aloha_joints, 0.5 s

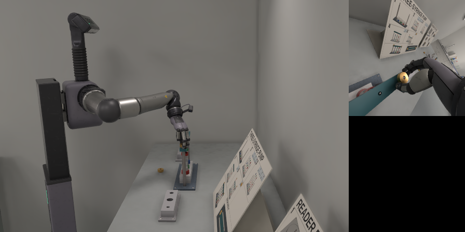R joints 89 96 92 117 -123 -107 112, 355 -458 188, 0 0 -100, -11 -99 0, 30, tips 13 17 105, 20 61 105, 5 60 106, -8 34 50. Torso joints 805. Base. Camera -210 -1712 604, 38 90 -21, 92 -40 -4
[1.562, 1.668, 1.601, 2.047, -2.154, -1.875, 1.961, 0.38, 0.013, 0.017, 0.105, 0.020, 0.061, 0.105, 0.005, 0.060, 0.106, -0.008, 0.034, 0.050, 0.805, 0.000, 0.000, 0.000]

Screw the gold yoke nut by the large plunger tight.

[1.578, 1.978, 1.577, 2.171, -2.113, -1.229, 1.044, 0.38, 0.013, 0.017, 0.105, 0.020, 0.060, 0.105, 0.005, 0.061, 0.105, -0.008, 0.034, 0.055, 0.808, 0.000, 0.000, 0.000]
